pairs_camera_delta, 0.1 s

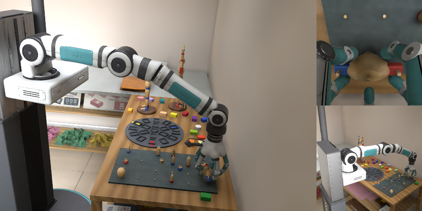R 205 264 1228, -7 91 41, 85 -16 50, 65, tips 0 -40 146, 38 -13 146, 24 33 146, -24 33 146, -39 -13 146. Base. Camera 790, 6 -91 -41

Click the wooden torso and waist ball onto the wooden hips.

position x=+0 y=+0 z=+0 grip=-2 thumb thumb_x=+0 thumb_y=+1 thumb_z=+0 index index_x=-1 index_y=+0 index_z=+0 middle middle_x=-1 middle_y=-1 middle_z=+0 ring ring_x=+1 ring_y=-1 ring_z=+0 little little_x=+1 little_y=+0 little_z=+0 | base forward=+0 left=+0 turn_left=+0.0
